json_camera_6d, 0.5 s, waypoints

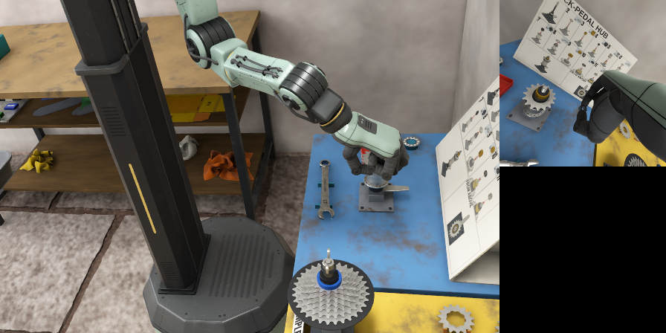R 263 19 1055, 19 77 61, 95 1 -30, 4, tips 23 39 128, 24 70 131, 8 54 76, -13 52 68. Base. Camera 1679, -14 -77 -62
{"arm": {"position": [0.263, 0.019, 1.055], "rotation": [0.232, -0.642, 0.731, 0.955, 0.006, -0.297], "gripper": 0.004, "thumb": [0.023, 0.039, 0.128], "index": [0.024, 0.070, 0.131], "middle": [0.008, 0.054, 0.076], "ring": [-0.013, 0.052, 0.068]}, "base": [0.000, 0.000, 0.000]}

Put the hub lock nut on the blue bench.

{"arm": {"position": [0.277, 0.109, 1.122], "rotation": [0.267, -0.633, 0.727, 0.946, 0.030, -0.322], "gripper": 0.000, "thumb": [0.023, 0.046, 0.125], "index": [0.025, 0.063, 0.128], "middle": [0.008, 0.054, 0.076], "ring": [-0.013, 0.052, 0.069]}, "base": [0.000, 0.000, 0.000]}
